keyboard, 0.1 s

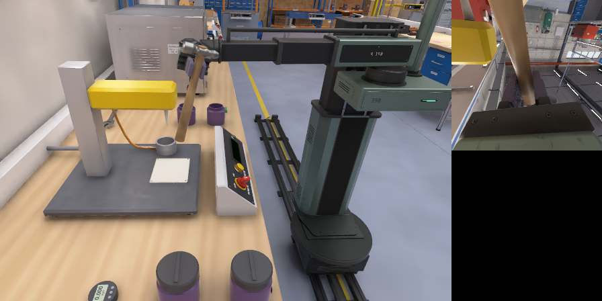R -76 221 814, 22 9 -97, 94 26 23, 24. Camera 1412, 2 51 86, 100 -3 0

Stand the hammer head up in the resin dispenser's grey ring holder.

> a22 r2 w9 e2 l3 x24
